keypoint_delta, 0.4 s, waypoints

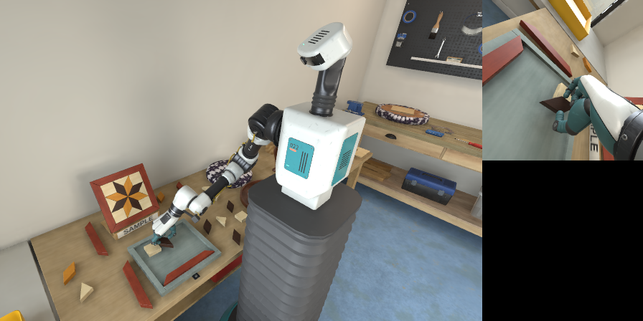R -267 837 778, -12 99 11, -73 -1 -68, 19, tips 17 23 107, 17 69 108, 7 45 65, -10 42 58, -22 41 53. Base. Camera 884, 3 48 88, 100 -7 0

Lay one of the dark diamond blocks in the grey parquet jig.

R499501500497499498504499504t499502499i501496498m500499501r500499501l500500500 B500500500
